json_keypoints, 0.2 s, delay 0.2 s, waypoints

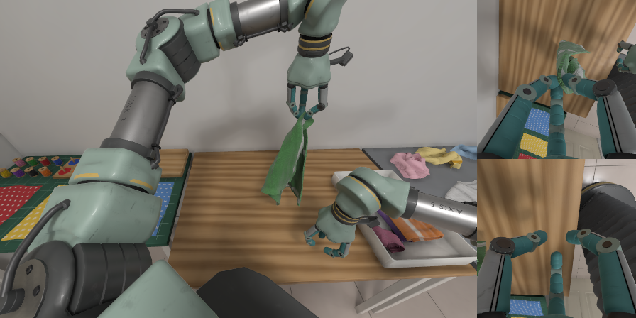R 432 16 931, 1 7 -100, -99 -15 -2, 30, tips 0 -23 147, 20 12 147, -20 11 147. L 549 193 1235, 24 3 -97, -11 -99 -6, 2, tips 0 17 147, 5 -1 149, -5 -2 149. Base. Head 37 39. Camera 93 55 1440, 62 47 -63, 61 -80 0
{"right": {"points": [431.1, 7.8, 1050.6, 456.9, 19.5, 931.3, 407.6, 12.1, 930.4], "thumb": [0.0, -22.9, 146.8], "index": [19.9, 11.6, 146.7], "middle": [-19.8, 11.3, 146.7]}, "left": {"points": [520.4, 188.8, 1351.9, 548.0, 181.8, 1234.8, 550.4, 203.9, 1236.1], "thumb": [0.0, 16.9, 146.6], "index": [5.3, -0.5, 148.6], "middle": [-4.6, -2.3, 149.1]}, "base": [0.0, 0.0, 0.000], "head": [0.651, 0.682]}

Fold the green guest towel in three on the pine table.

{"right": {"points": [433.3, 6.2, 1049.6, 458.8, 17.9, 930.3, 409.7, 10.7, 929.4], "thumb": [0.0, -23.8, 146.5], "index": [19.7, 11.7, 147.2], "middle": [-19.5, 11.3, 145.9]}, "left": {"points": [521.9, 187.3, 1351.3, 548.9, 171.7, 1233.8, 553.0, 210.3, 1236.0], "thumb": [0.0, -1.1, 137.6], "index": [-21.9, 12.8, 127.6], "middle": [22.4, 12.8, 127.7]}, "base": [0.4, -0.3, 0.000], "head": [0.633, 0.688]}
